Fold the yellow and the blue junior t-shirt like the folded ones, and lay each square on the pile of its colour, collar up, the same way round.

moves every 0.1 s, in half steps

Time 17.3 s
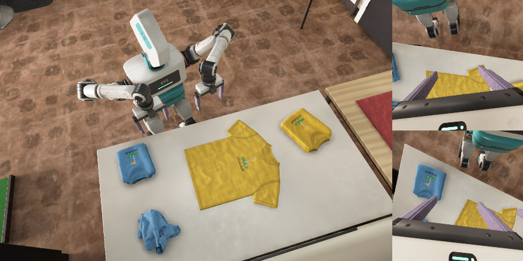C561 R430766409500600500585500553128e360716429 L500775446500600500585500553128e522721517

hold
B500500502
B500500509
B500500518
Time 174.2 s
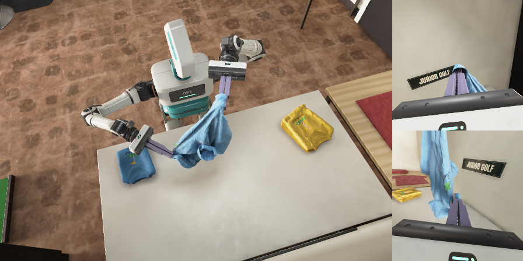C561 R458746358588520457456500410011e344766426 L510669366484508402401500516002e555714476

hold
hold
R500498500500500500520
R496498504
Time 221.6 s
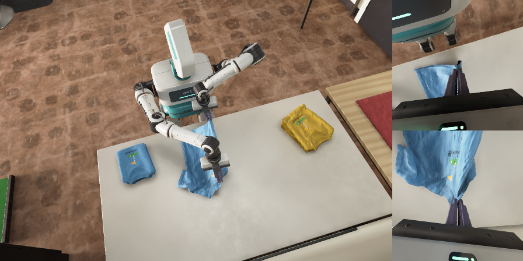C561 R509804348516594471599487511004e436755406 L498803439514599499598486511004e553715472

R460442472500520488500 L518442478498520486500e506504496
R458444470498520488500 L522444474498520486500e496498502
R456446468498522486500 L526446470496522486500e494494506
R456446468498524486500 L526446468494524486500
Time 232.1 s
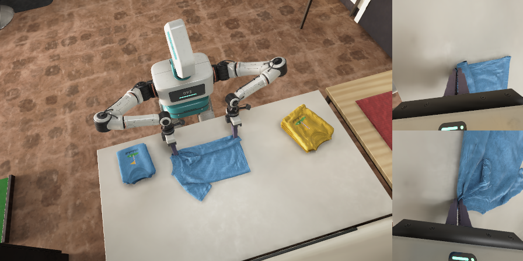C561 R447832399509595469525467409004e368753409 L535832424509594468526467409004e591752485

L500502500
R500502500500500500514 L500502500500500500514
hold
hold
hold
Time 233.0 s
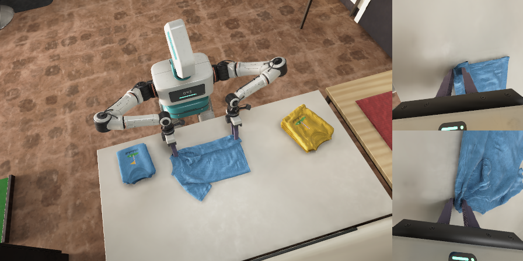C561 R447832399509594468525467409028e368753409 L536832423510594468526467409027e591752484

R496494510504500502504 L494500514506502502505
R498488512506500502500 L494492518508502502500
R496480514508500502500 L496482516510500502500
R496470512508500502500 L496470510510500502500
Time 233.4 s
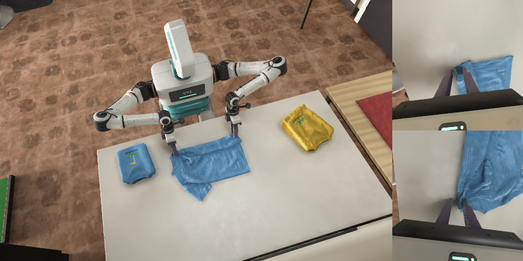C561 R446829402507596473526472408032e368752409 L535830427508596473526472408032e591751485

R498464506508500502500 L496464506508500504500
R502468500508502500500 L500470500506500502500
R504474492506504500500e500486506 L502478492504500502500
R508468478504508498500 L504474482506500502500e490482494
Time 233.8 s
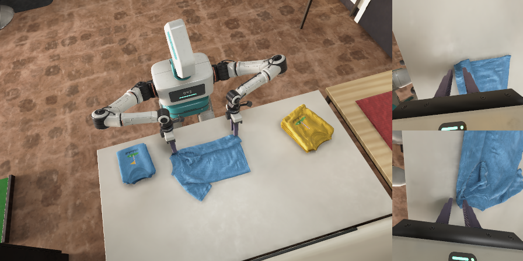C561 R446822402507597478525477406032e367749411 L534823427506597478527477406032e591749486

R516460466506510496500 L508466472506500502500
R522474454508514496500 L510474462506500502500
R528492444508518494500 L510488454508500502500
R534500436506520494500 L514498448508500502500
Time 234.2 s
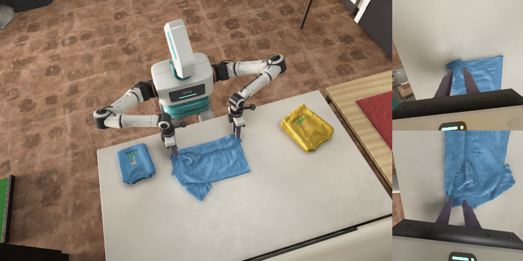C561 R451816392508598483514482403032e371749409 L536818419505598483527483405032e588746481

R536498430506518492500 L514500442506500502500
R539498424506518492500e538504482 L516500438506500502500
R539500420506520492500 L516500436506500502500
R541500420506518494500 L518500434506500502500e476496456
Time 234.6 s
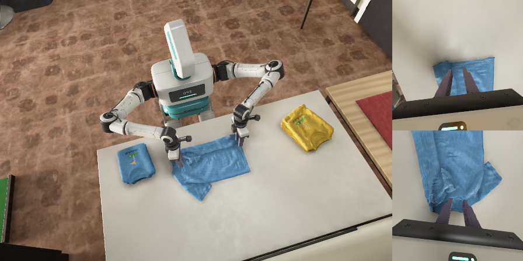C561 R459816375511599487498487401032e380750405 L540818405503599489527489404032e584746472

R543500420506518494500 L518500434504500500500
R543500422504520492500 L518500436504500500500
R541500422504520492500 L516500438506500502500
R539502424504518492500 L516502438504500502500
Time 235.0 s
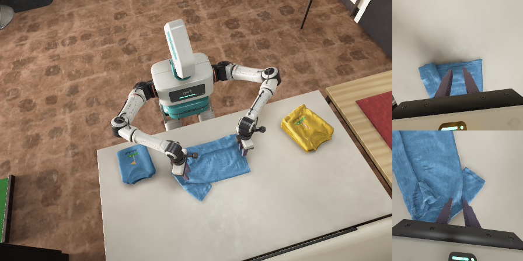C561 R469816358514599491483493402032e393753400 L543818391502600495527494404032e577747461

R538506428504518492500 L516508440504500500500
R536516430502518492500 L514518444504500500500e466512456
R536528432502518494500 L514526446504500502500
R532534438502516494500 L514528450
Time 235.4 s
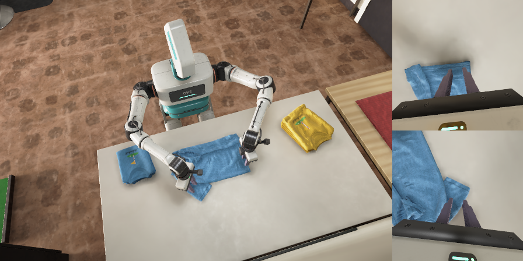C561 R476820342518598492469498405032e409759398 L546821378501600499527499404032e570751450

R528532448500514494500 L512526458502500500500
R518524462498510496500 L508518472
R512514476498506498500 L506512482
R506506490
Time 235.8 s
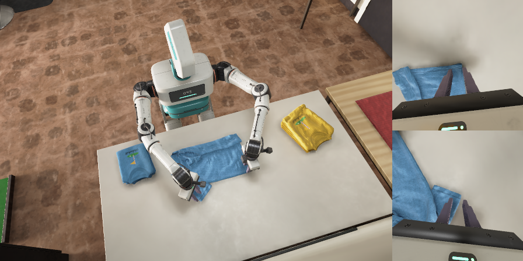C561 R481825333521598492462500407032e421765398 L548826372500600500527500404032e565755445

hold
R500500498
hold
hold
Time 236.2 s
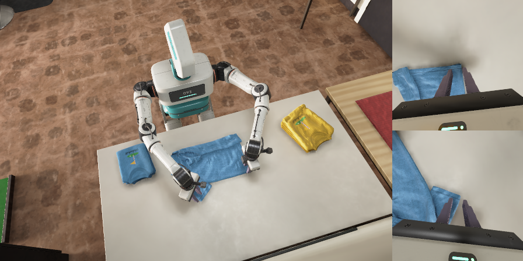C561 R481825333521597491462500408032e422765399 L548826371501600500527500404032e565755445

R500504500 L500504498
R500510502 L500512498
R500520502 L500520498
R500524502 L500524500
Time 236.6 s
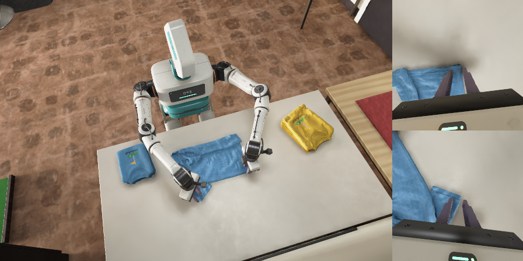C561 R481828333521597491462499408032e421766398 L548828371501600500527499404032e565757444

R500520502 L500522500
R500514502 L500514500
R500506500 L500506500
hold
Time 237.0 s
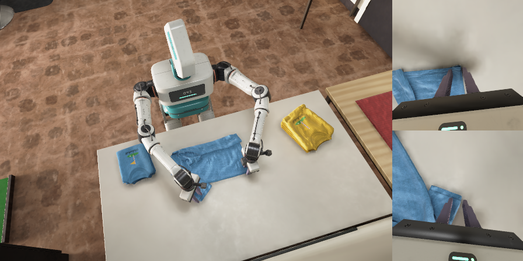C561 R481831333521597491462500408032e420767398 L548832371501600500527500404032e565758444

hold
hold
R502502500 L500502500
R502506500 L500504500
R500508500
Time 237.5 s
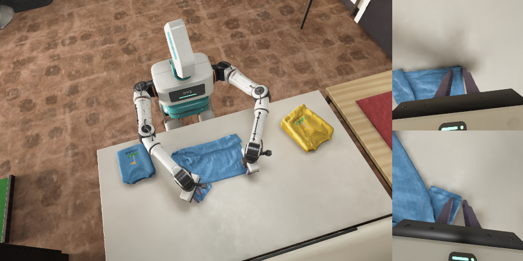C561 R482832334521597491462500408032e420768398 L548832371501600500527500404032e565758444

R500506500 L500502500
R502506498 L500504500
R502506498
R502508500 L500504500
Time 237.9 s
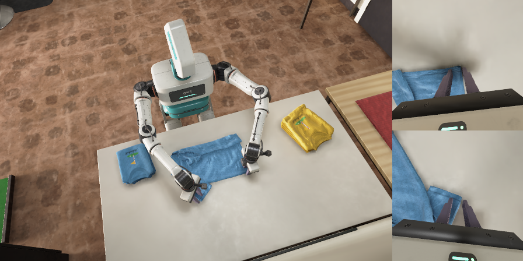C561 R482833333521597491462500408032e421768398 L548833371501600500527500404032e565759444

R502508500500500500493 L500502500500500500493
R502508502 L500502502
R502508504500500500487 L500502504500500500487
R502508504 L498502504
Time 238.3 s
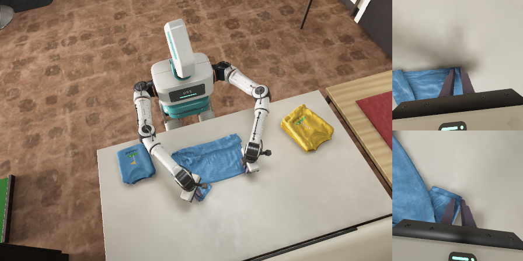C561 R482833334521597491462500408019e420768398 L548833372501600500527499404019e566759444

R502508504500500500494 L498502504500498500494
R502508506 L498502506
R502510506500500500496 L500504506500500500496
R502510506 L500506504
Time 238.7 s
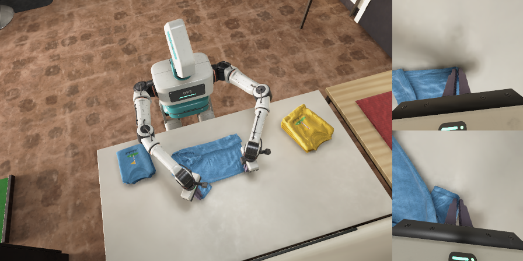C561 R483833335521597491462500408007e419768398 L548833373501600499527499404007e567758445

R502510506502500502495 L498506504502500500495
R502510508 L498506506
R502510506 L498506506
hold
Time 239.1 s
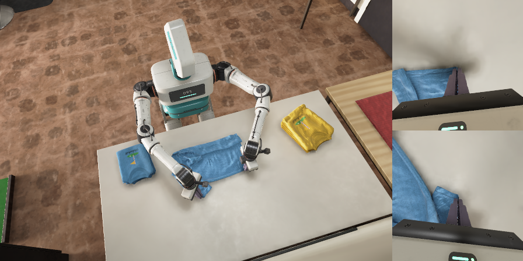C561 R483833336521597491462500408003e419768398 L548833374501600500528500404003e567758446

R500508502 L500508500
hold
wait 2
R500504502500498500500 L500504500
R500500502498496502500 L500502500498500500500
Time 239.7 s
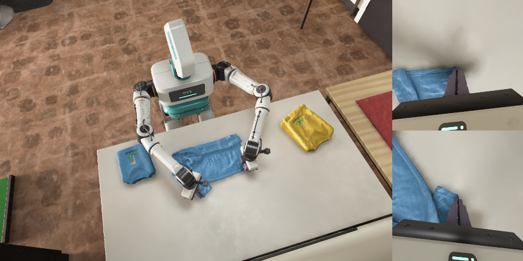C561 R483833336521597491463499407003e418768397 L548833374501600500528500404003e567758446

R498490502496494504500 L500496502496500500500
R498478506496492504500 L500490502494500500500
R496470512494492506500 L498484502494502500500
R496468516492490506500 L498482504494502498500
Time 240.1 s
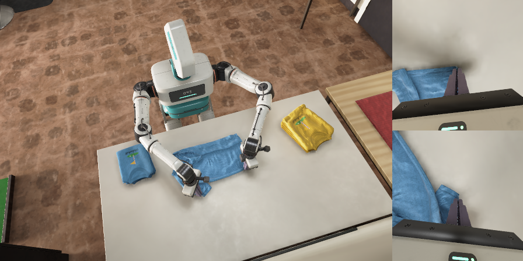C561 R483828338517598488468494405003e417764398 L547831374501600496527495404003e570757448

R494466522490486506500 L498482506492500498500
R492466526490482506500 L498482508488500498500
R490466534488478504500 L496482514486500496500
R488466544486476504500 L494484518486500496500
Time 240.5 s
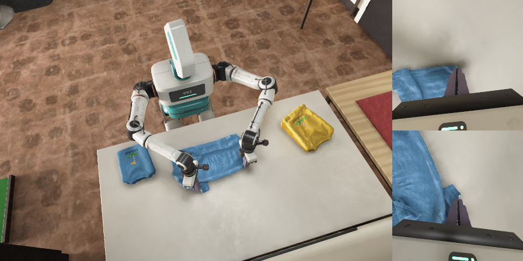C561 R481820345516597481483484403003e408758398 L547827377504599486527486405003e574754454

R484466552484476504500 L494486520486500496500
R482470558484476504500 L494488522486500496500
R482476560486476504500 L494490524486500496500e520484536
R482484562486476506500 L494492524486500496500
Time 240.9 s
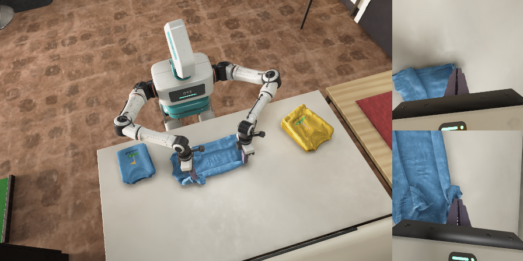C561 R477814358517594472501471404003e395751401 L545824382507597475526474407003e579751462

R482494560486474508500 L492496524488500496500
R482502558486474510500 L492500524488500496500
R482508560486476512500 L494504524486500496500
R482512562486476512500e482482512 L494504524486500496500
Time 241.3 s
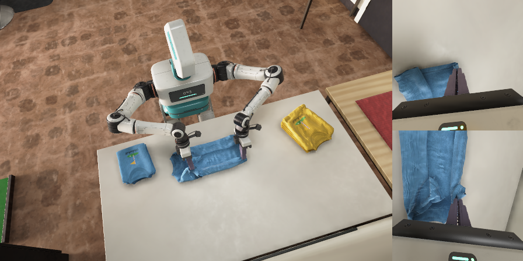C561 R473815371516592464522461411003e388748403 L544824387509593465525463410003e583750468

R482516560486474512500e484484512 L492504524488500496500
R480520558486474512500e488490508 L492506524488500496500
R482522554488478512500e494492504 L494508524486500496500
R484524550490482512500e502492502 L494510522488500496500
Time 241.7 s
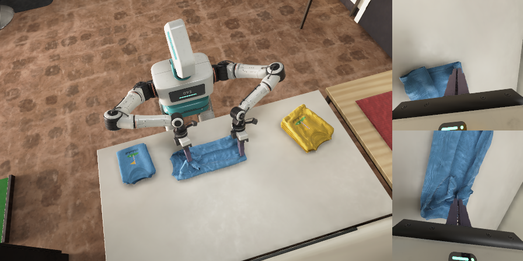C561 R469819384515589457541455421003e385745405 L542826393512589455524454415003e587750474

R486528548492484510500e506494502 L494512520488500498500
R486530544492484510500 L496516520490500498500
R488530540492486508500 L496516518490500496500
R490528534494490508500 L496514514492500496500
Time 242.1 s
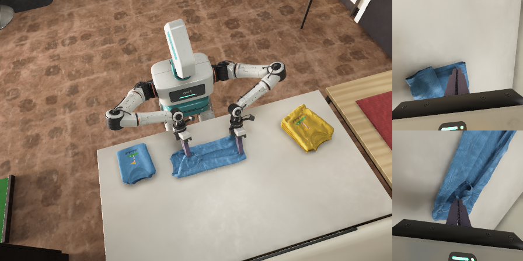C561 R466825393515587453552453429003e387744405 L541829397514584448523446419003e589753477

R492522522498494506500 L498512510494500498500
R496512512498496504500 L498508506
R498506506 L498504502
L500502500500500500500
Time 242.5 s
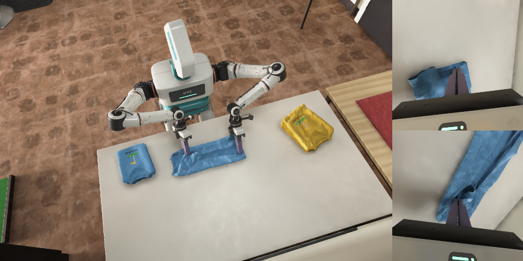C561 R465828396513587452555453431003e389744405 L541830398514583446522444420003e589754477

L500500500
hold
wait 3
R502498494500500500513 L500498500500500498513
R502496490500500500517 L500494500498498498517
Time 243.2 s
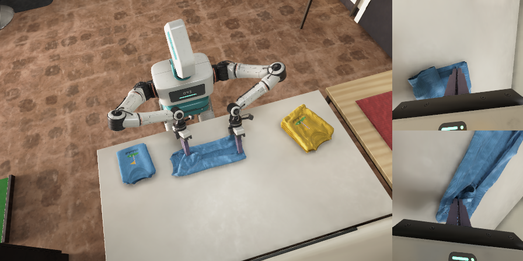C561 R466828395513587452555453431003e389744405 L541830398515583446522444420003e589754477

R502496492 L500494500
R502494494500500500521 L500494504500500500521
R502492500 L498494508
R498490506 L496492514
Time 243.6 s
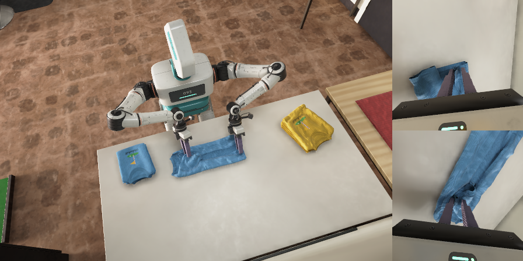C561 R466826394513587452555453431024e389744405 L541828399515583446522444420024e589753477

R496484514504500500500 L494486522502500500500
R494474518508500502504 L492480528504500502504e500484516
R494460516510504500500 L490468530508496504500
R496454514512510498500 L492460528510494508500
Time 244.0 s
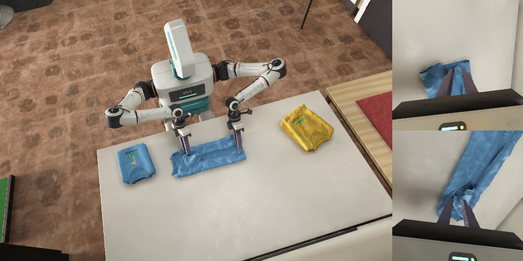C561 R465820397513589456554457428028e386741407 L539824404515585449524447419028e589750481

R498468506510512498500 L494472516508494506500
R504488496504510500500 L496488504504494504500
R506498488502516498500 L494496498502492504500
R508496482504524496503 L494494498502488506503
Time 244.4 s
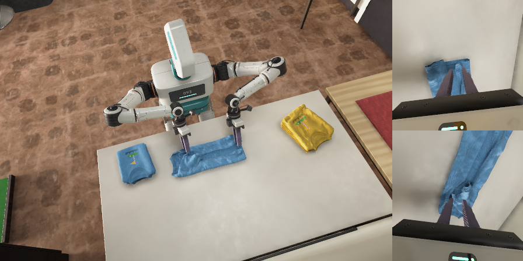C561 R465816397510591460546460421028e387740408 L538820406514587453531451418028e589748481

R512494478506530496500 L492494498502486508500
R514494478506534494504e526492500 L490494498504484508504
R514494476504536494500 L488492498504482508500
R514494476504536494505 L486492498504482510500
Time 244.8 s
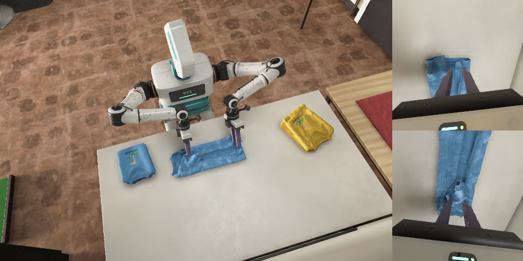C561 R468815392504592462523462410032e393739407 L535818406514589457543455422032e587746478

R516496478504536494500 L486492496504484510500
R516496478506536494500 L486494496504484510503
R516496478506536494500 L486494498502482510500
R516496480504534494503 L484496498502482508500
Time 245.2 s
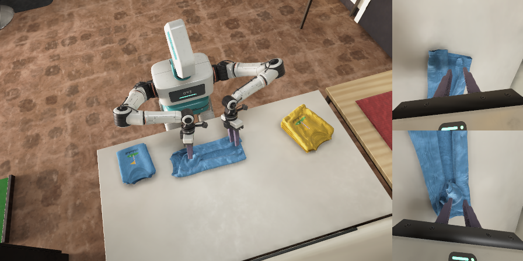C561 R472814387497594466495466406033e399739406 L532816406513591461557461427035e585745475

R518496480504534494500 L484496496504484508500e484486484
R516498480506536494500 L482496496504484510503
R516498480504536494500 L482496496504482510500
R518498482504534494503 L482496496504482510500
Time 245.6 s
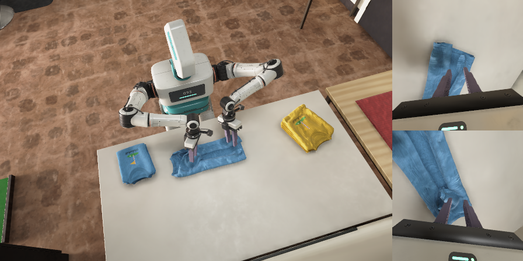C561 R475813383493595471468470410036e406740406 L528815405511593466569468435038e581742472

R518500482504534494500 L482498496504484510500
R518500482506536494500 L482498498504484508500
R518498482506536494500e528500502 L480498496502484508500
R516500484504536494500 L480500496502484510503
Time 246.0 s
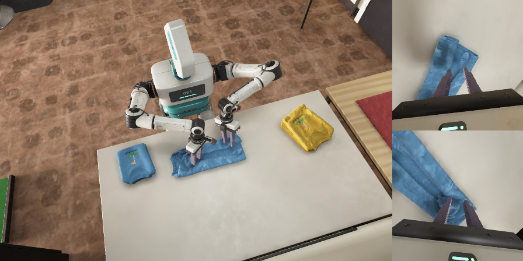C561 R479813378490597478443476421039e412741405 L524815404509595469578474444038e579741468

R518500484504534494500 L480500496504482510500
R518502484504534494500 L478500496504482510500
R518502484504536494500 L476500494504484508500
R520502486504536494500 L476500496504484510500
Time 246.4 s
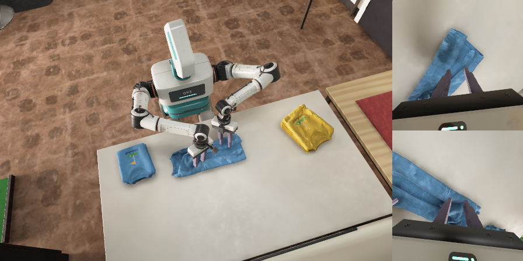C561 R483813375489598484423481439039e418743405 L519815403506596473587482454041e576741464

R522504488506534494500 L476502496502482510500
R522504488506534494500 L474502494502482510500
R522504486504536494500 L472500494504484510500e480492484
R522504488504536494500 L472500494504484508500
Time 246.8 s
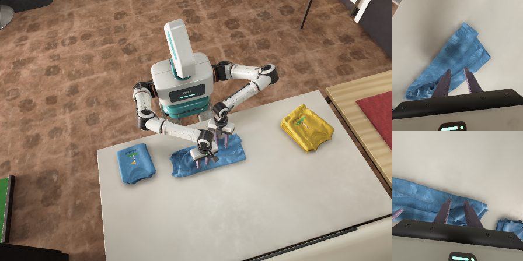C561 R488814372490599491408487462039e425746405 L514815402502597477593490466041e573740461

R522506490506534494500 L470502494502482508500
R524506488504534494500 L468504494502482510500
R524508488504536494500 L470504494504484510500
R524506490504536494500 L470504494504484510500
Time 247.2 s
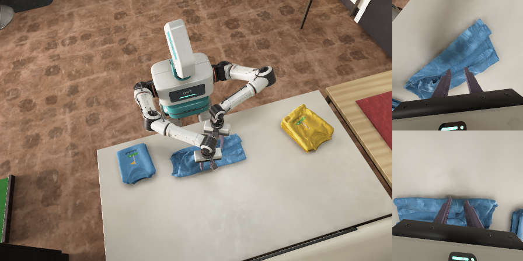C561 R493815370493600498401493488039e431750406 L507816401499598479598497479041e569739457

R520506492504532494500 L470504494504484508500
R518506494504526494500 L474502496502488508500
R514504496502518496500 L484502496500492506500
R510504498502512498500 L490502498500494504500
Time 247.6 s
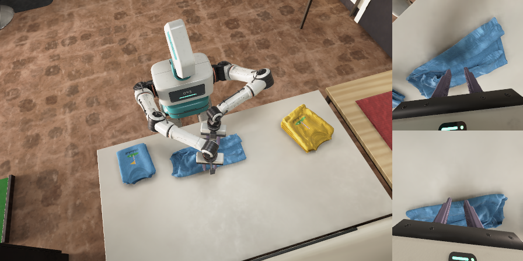C561 R497816368497600502400496508039e436753407 L501817400495598481599503488041e567740455

hold
hold
hold
hold
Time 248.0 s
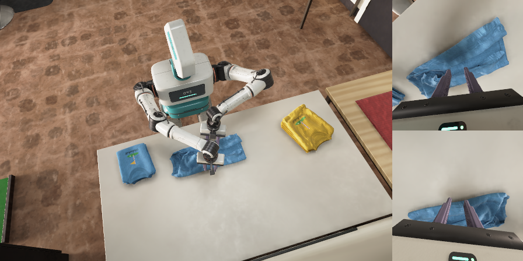C561 R498817368497600503401497511039e436754407 L501817400494598481599504489041e566740454

B499500504
B499500516
B500500532
B500500547
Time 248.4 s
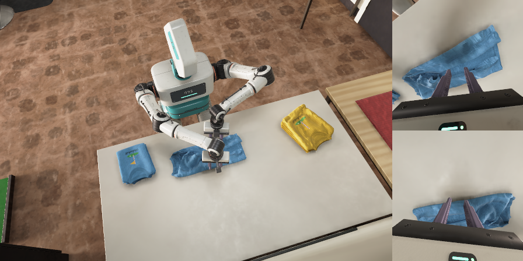C561 R506817371497600502400497504039e441753406 L508817403496598480600504496041e568740460

R504500500 L502500500 B500500558
L502500502 B500500564
R502500502 L502500502 B500500566
B500500563
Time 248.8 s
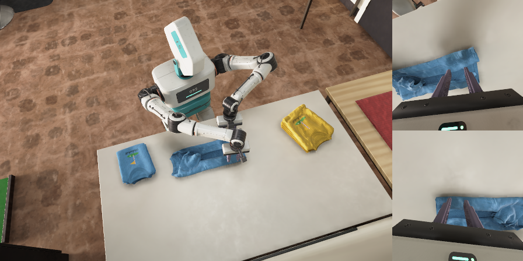C561 R532817383496600502401497484039e460754405 L526817415500598480599504516041e575740482

B500500556
B500500545
R498500498 B500500530
L498500498 B500500514
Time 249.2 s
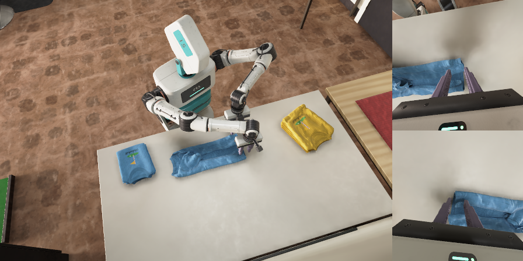C561 R545817393496600501404496472039e474754406 L536817424502598480596504528041e576740498

R498500496
L498500498
hold
hold
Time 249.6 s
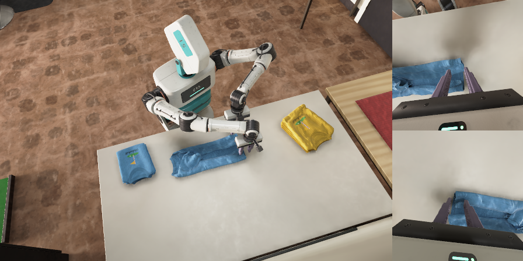C561 R545817392496600501404497472039e474754405 L536817423502598480596504528041e576740499

R500506500 L500506500
R500516498 L502516498
R500530496 L502530498502500500500
R500542496 L504542498
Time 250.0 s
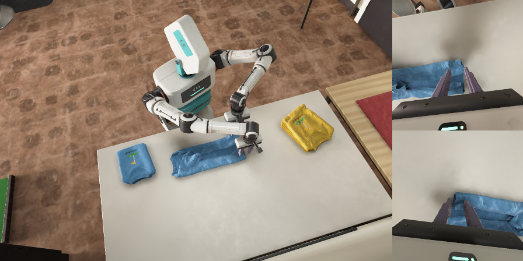C561 R545821392496600501404497472039e474755404 L536821423502598481596503528041e576741497

R498548496 L504546496502502500500
R498546496 L504544496502502502500
R500534498 L504532498
R502520498 L502520500
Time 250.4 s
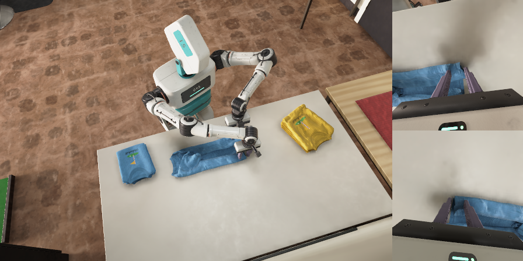C561 R545830391496600501404497472039e473759402 L537830422501598482596504527041e578746495

R500508498498502500500 L500508500
hold
R500500500500500500500
hold
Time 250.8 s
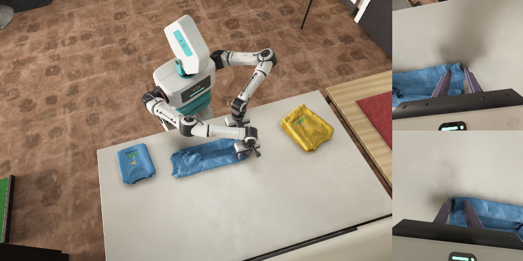C561 R545831391496600501404497473039e473760402 L537830422501598482596504527041e578747495

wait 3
L502500498
hold
L500500500
hold
hold
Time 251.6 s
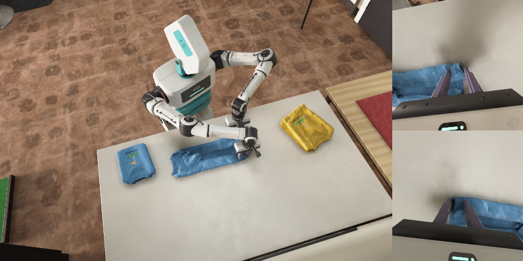C561 R545831391496600501404497473039e473760402 L537830422501598482596504527041e578747495

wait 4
R500504500 L500502500
R500506500 L500506498
R498508500 L500508498
R498508500 L500506500
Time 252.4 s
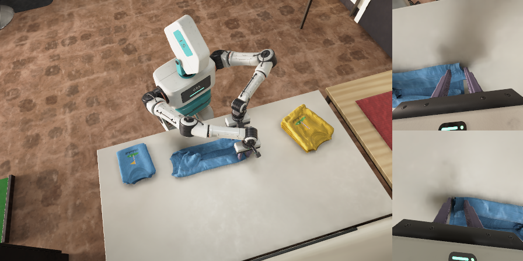C561 R545832391496600501404496473039e473760402 L537831422501598482596504527041e578747494

R500506500 L500504500502500500497
R500506500 L500504500
R500506500
R500504500 L500502500500500500496
